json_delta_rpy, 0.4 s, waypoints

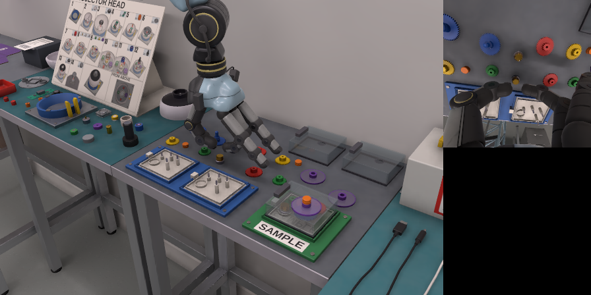R 485 -399 838, -2 -5 -100, -26 -96 5, 16, tips 0 -21 157, 30 123 159, 0 18 160, -30 123 159. Camera -315 -661 1348, 81 26 -52, 28 -96 -5

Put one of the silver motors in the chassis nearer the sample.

{"arm": {"position": {"x": -0.1, "y": 0.4, "z": -20.3}, "grip": 0.11, "thumb": {"thumb_x": 0.0, "thumb_y": -0.1, "thumb_z": 0.0}, "index": {"index_x": 0.0, "index_y": 3.0, "index_z": -3.0}, "middle": {"middle_x": 0.0, "middle_y": 0.3, "middle_z": 0.2}, "ring": {"ring_x": 0.0, "ring_y": 3.0, "ring_z": -3.0}}}
